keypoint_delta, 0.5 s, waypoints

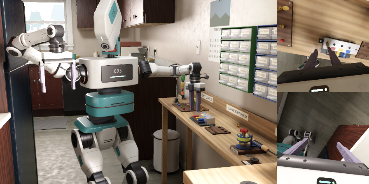R -370 233 1334, 0 100 0, -84 0 -54, 128. L 351 448 1775, 1 100 -5, 52 -5 -85, 45. Base. Camera 510, 0 19 98, 100 1 0

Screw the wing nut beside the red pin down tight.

R499500500 L499498499505500495494500511
